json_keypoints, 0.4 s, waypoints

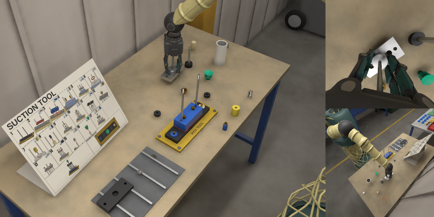R 892 -304 60, 0 0 -100, -92 -39 0, 41. Base. Camera 501 951 1058, 24 -68 -69, -94 -34 1
{"arm": {"points": [892.1, -303.9, 180.4, 920.3, -292.1, 60.4, 864.5, -315.7, 60.3]}, "base": [0.0, 0.0, 0.000]}

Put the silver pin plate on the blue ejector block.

{"arm": {"points": [834.2, -206.4, 283.3, 843.8, -203.4, 163.3, 824.2, -210.8, 163.4]}}
